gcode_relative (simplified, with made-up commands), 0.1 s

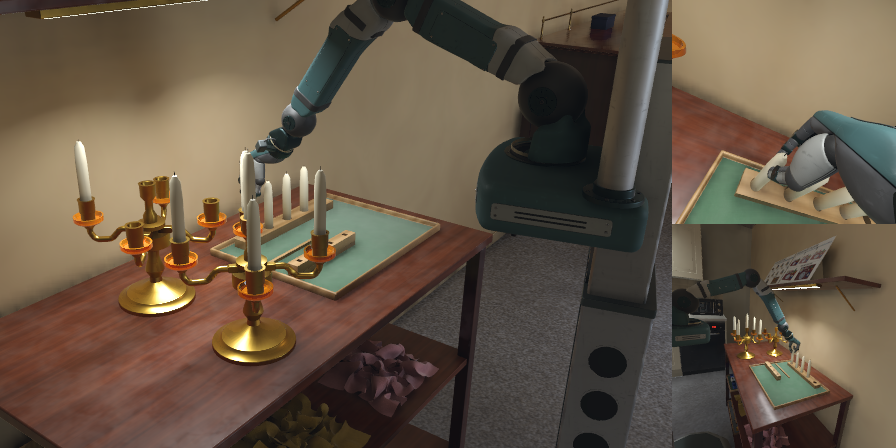R 713 -112 889, 10 19 -98, 88 -47 0, 4, tips 15 33 124, 16 61 126, 6 44 68. Base. Camera -34 1277 1503, 33 -86 -40, -93 -36 2

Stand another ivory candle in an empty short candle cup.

G91 G1 X0.0 Y0.0 Z7.0 A0.0 B0.0 C0.0 S0.0
M100 (index) -0.6 -1.1 -1.0
M100 (middle) 0.0 0.1 -1.9
